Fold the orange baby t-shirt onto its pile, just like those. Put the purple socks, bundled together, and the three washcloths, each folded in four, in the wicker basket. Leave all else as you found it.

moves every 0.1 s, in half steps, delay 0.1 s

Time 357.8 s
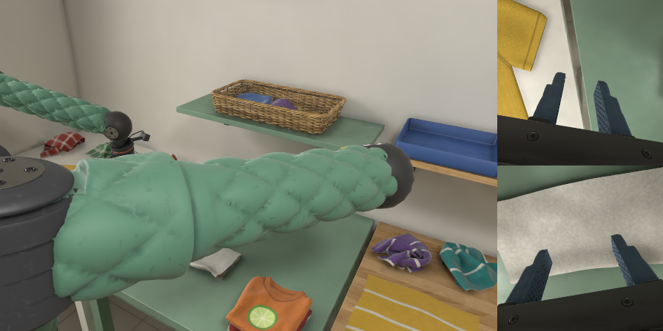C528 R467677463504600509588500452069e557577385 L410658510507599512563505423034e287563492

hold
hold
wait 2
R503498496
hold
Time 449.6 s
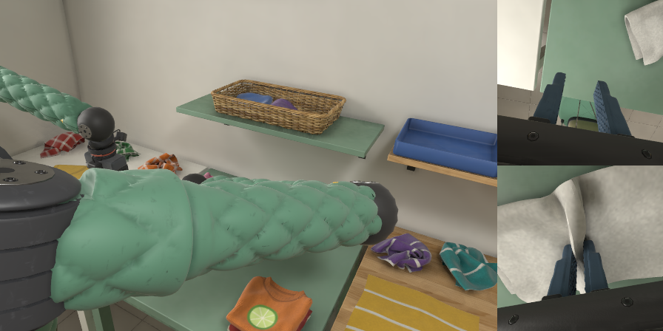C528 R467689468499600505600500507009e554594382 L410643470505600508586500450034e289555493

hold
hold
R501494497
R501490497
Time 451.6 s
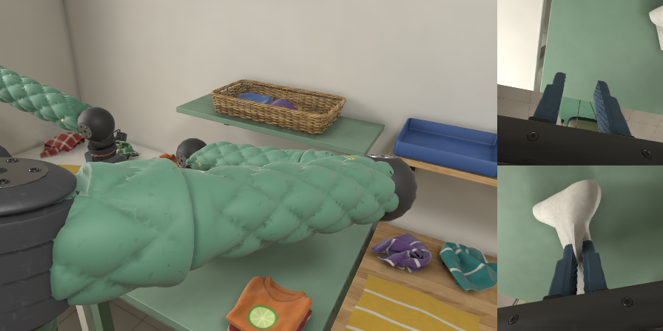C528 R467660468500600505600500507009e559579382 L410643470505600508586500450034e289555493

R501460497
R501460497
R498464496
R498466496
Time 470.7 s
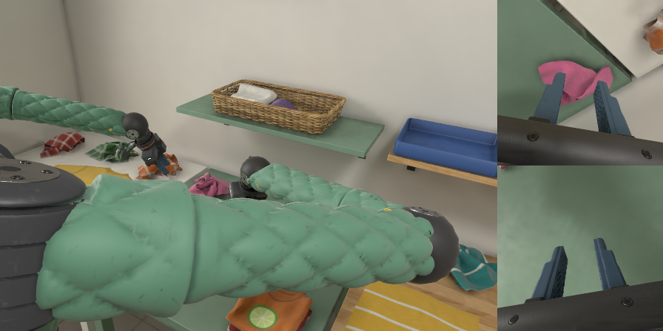C528 R500669498482583552596503527032e567594360 L432662545536588532486472595034e295580493

R501506506 L505498504500494496500
R500500500502500499500
hold
hold
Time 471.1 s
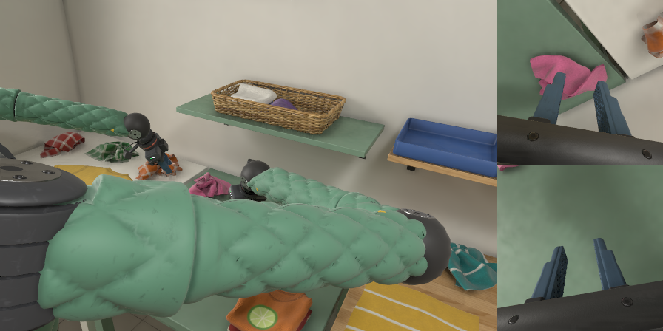C528 R500671500482582554596502529032e566594361 L433662546537587533481472594034e295581493

R501500506500498500500 L503498501500498500500
R499502516 L508502507499496498500
R497502529500496500500 L514506513497492495500
R493504539499494498500 L515506517495488494500
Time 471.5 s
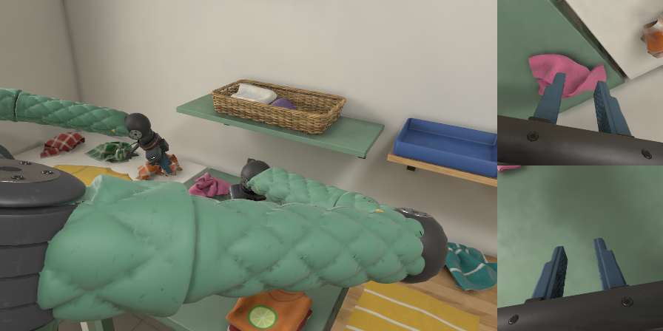C528 R500672502482582553595502530032e565595364 L434663548537587533479473594034e296582493

R494506550499492498500 L520508521495486494500
R494506555499492498500e466504560 L523508522496486493500
R495506556500492500500e463502564 L522510525496484493500
R493506557500492500500 L522510525494484492500
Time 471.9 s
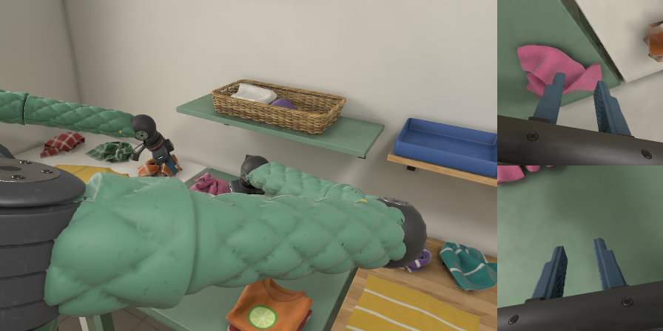C528 R499673512480583552594501535032e561595372 L437665552538586533470478593034e300584494

R493506557499492498500 L523512524494484492500
R492506558501492497500 L522510525495484491500
R493506557502492499500 L523510527495486491500e547516509
R494506555500492500500 L523510527494486492500e549518508
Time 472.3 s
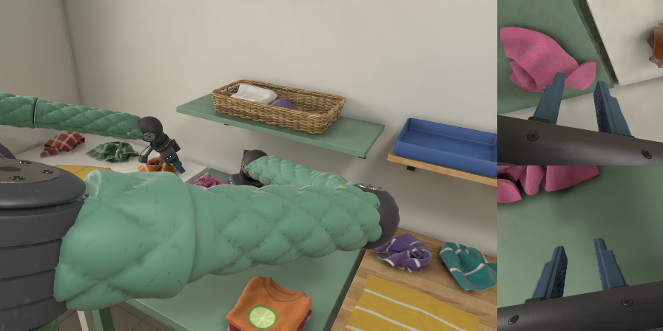C528 R497676527477584550591501541032e551596385 L443669559539585534456485589034e307588495

R493506557499490498500 L523510527494484492500e548522507
R493508557501492497500 L523512522494484492500
R493508557502492499500 L522510525496484493500
R494506555502492499500 L522510525496484493500
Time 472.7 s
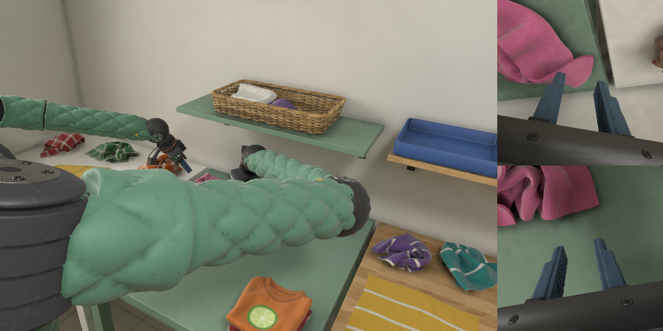C528 R496678540474584548588500547032e541598396 L447672565541585534446493584034e314592496

R494504550500494500500 L520508521495486494500
R495504543500494500500 L516506519495488494500
R494502532 L515502512497492495500
R497500520501498497500 L511502508498494496500
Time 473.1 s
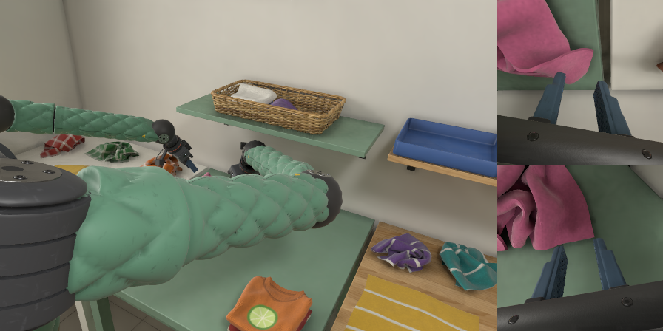C528 R494680551471584546585501552032e532600404 L451675571541584534438499578034e319594496

R500496509501498497500
R500494500
hold
hold
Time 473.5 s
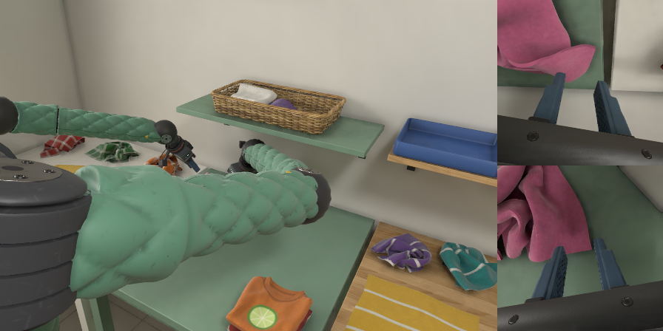C528 R494681553471584546585500553032e530600406 L452675572542584535436500577034e320595496

R499498498500502500500 L502502499495500498497
R496500502500504500500 L505506502489500497495
R493504504499504498500 L509512504485502497500
R490506503496504497497 L511516503482504496496
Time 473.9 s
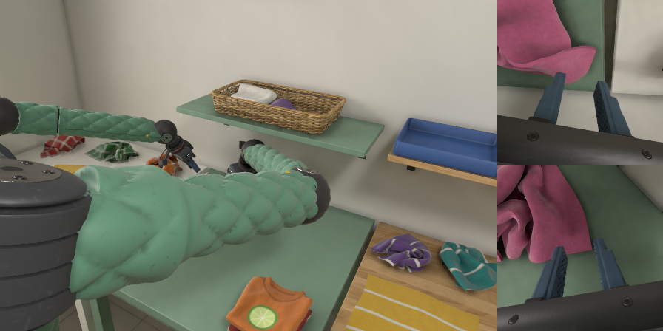C528 R493681554472584546586500551032e529600407 L453676572543585530436505577029e322596496

R488510504497504499497 L512522505482502496500
R489510505499504498500 L512524505485500497500
R491512505 L513524503492500497500
R493508504500502500500 L507520501
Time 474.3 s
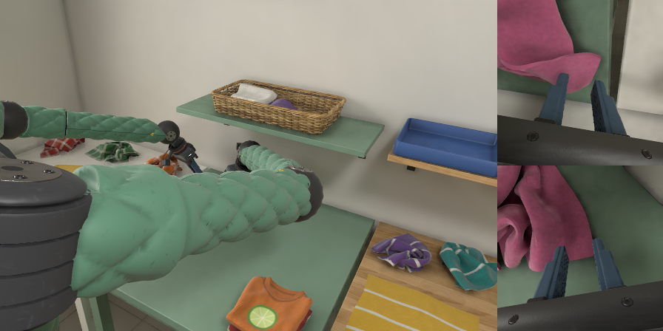C528 R491684556475585545587500549029e525601409 L456682574546587519438516576027e328600496

R494508501 L504514500
R496504500 L504508498
L502502499
R501496497
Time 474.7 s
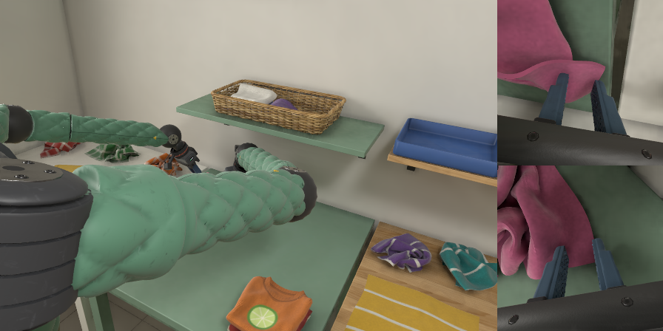C528 R490687556475585545587500549029e523602410 L457686574546587519438517576027e329601495

hold
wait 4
L500494496
hold
hold
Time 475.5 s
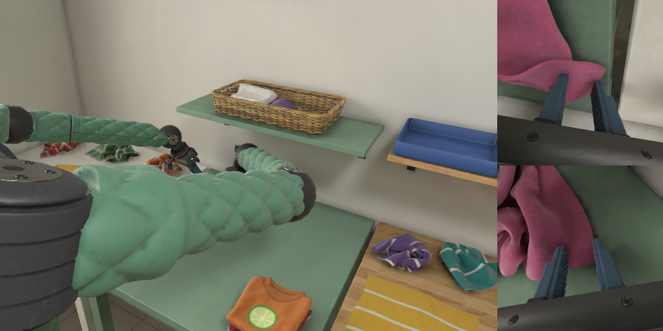C528 R490687557475585545587500549029e523602410 L457686575546587519438517576027e329601495

hold
R499496498 L501496497
R499498498 L502498499
R499500498 L504500498
R499500498 L504502498
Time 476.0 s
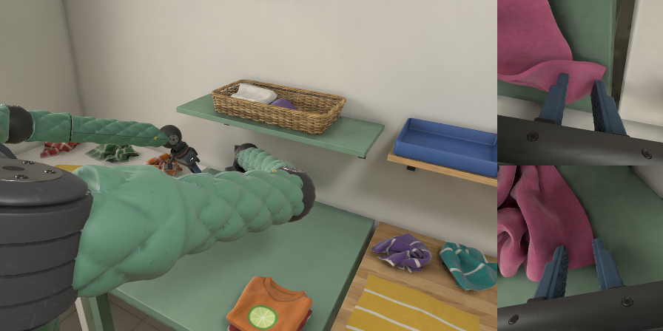C528 R490687557475585545587500549029e523603410 L457686575546587519438517576027e330602495

R497500499
R500500500 L503500496
R500500500 L503500496
R497500499 L504500498
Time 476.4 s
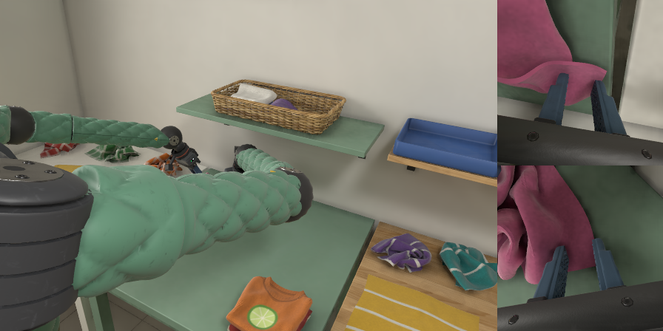C528 R490688558475585545587500549029e521603411 L457687575546587519438517576027e331602495

R497502499 L504500498
hold
R499500498 L501498497
L502498499
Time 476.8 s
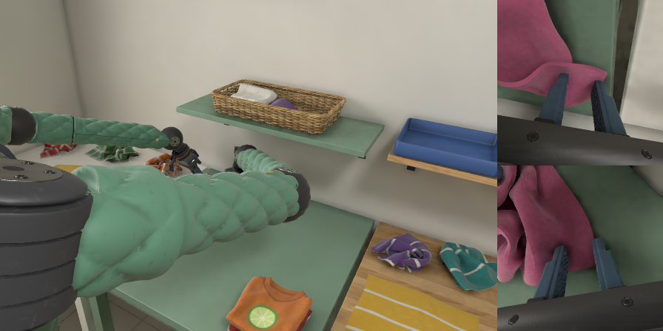C528 R489689558475585545587500549029e521603411 L458688575546587519438517576027e331602495

L502500499
hold
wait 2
R499502498
L503500496
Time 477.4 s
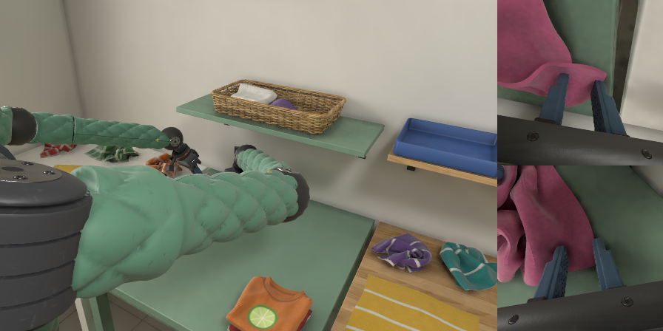C528 R489689558474585545587500549029e520604412 L458688575546587519438517576027e332603495

hold
hold
L502502499
hold
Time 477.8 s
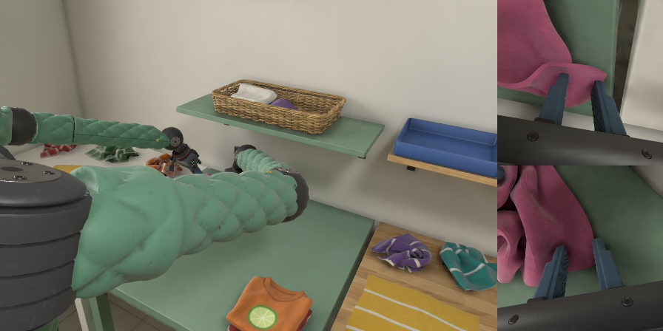C528 R489689558474585545587500549029e520604412 L458688575546587519438517576027e332603495

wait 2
R498502496500500500496 L503502496500500500495
hold
R499504498500500500496
R499504498500500500497
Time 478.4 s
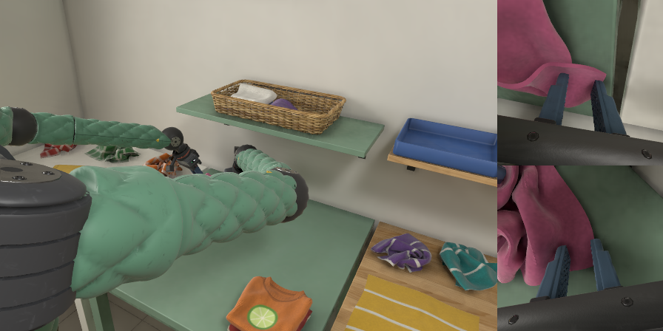C528 R489689558474585545587501549025e520604412 L458688575546587519438516576027e332603495

R498502496
R500502496
hold
hold
R500504496499500498496 L500500496500500500495
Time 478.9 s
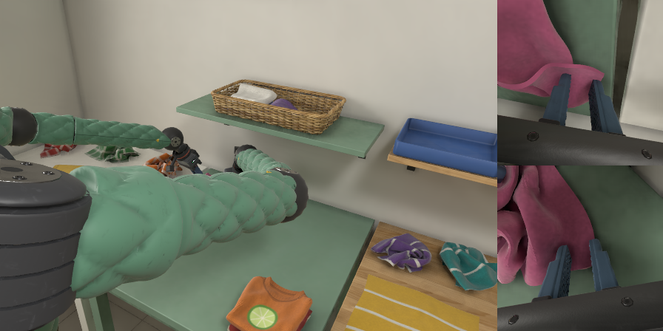C528 R489689558474585545587501549023e520604412 L458688575546587519438516576022e332603495

hold
L501502497
hold
hold
hold
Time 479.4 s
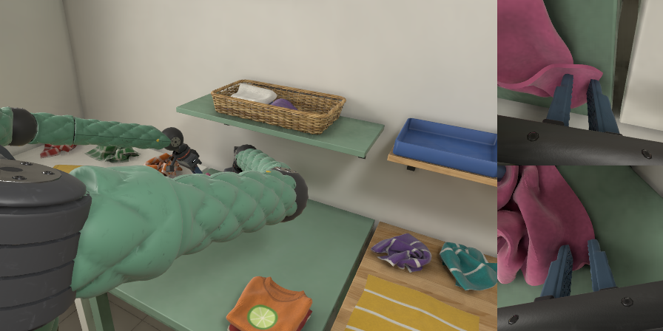C528 R489689558474585545587500549020e520604412 L458688575546587519438517576018e332603495

R501504497500500500493 L503502496500500500495
hold
hold
R500504496 L500502496498500501497
R500504496499500498493 L500502496498500501493
